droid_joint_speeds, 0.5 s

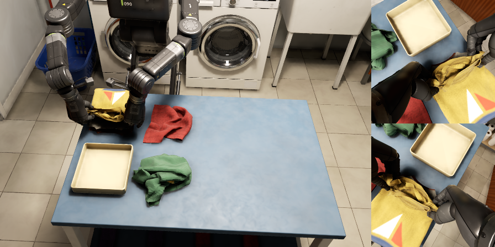R joints 86 8 -91 30 103 -80 20, 594 -87 65, -63 20 -75, 78 15 -61, 3, tips 15 33 125, 21 52 126, 4 51 126, -13 49 122, -28 86 110. L joints 84 11 -85 42 94 -78 38, 585 53 65, -59 -28 -75, -79 3 61, 2, tips 15 -35 124, 22 -53 127, 4 -51 126, -13 -49 122, -28 -86 110. Torso joints 290. Base. Camera 1511 364 1034, -68 -6 -73, -11 99 2

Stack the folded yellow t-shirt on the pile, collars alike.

[0.01, 0.07, 0.00, 0.15, -0.01, 0.01, 0.08, 0.57, -0.007, -0.084, 0.023, 0.003, 0.065, 0.007, 0.002, 0.063, 0.003, 0.001, 0.042, -0.004, -0.002, -0.015, -0.004, 0.01, 0.04, 0.00, 0.08, -0.01, -0.01, 0.05, 0.56, -0.006, 0.082, 0.025, 0.002, -0.069, 0.010, 0.000, -0.064, 0.003, 0.002, -0.035, -0.003, 0.000, 0.014, -0.002, 0.000, 0.000, 0.000, 0.000]
